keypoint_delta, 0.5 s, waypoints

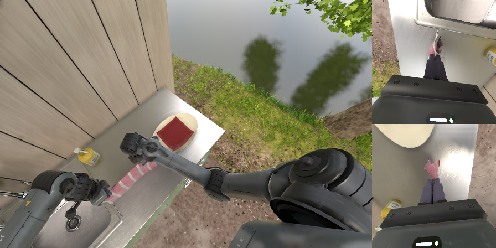R -207 732 215, 0 100 0, 74 0 -67, 7. L -352 731 59, 0 100 0, -73 0 69, 2. Base. Camera 916, 0 87 50, 100 0 0

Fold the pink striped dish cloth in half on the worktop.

R467503549498499501491501507 L476504538472494523479501518 B500500500
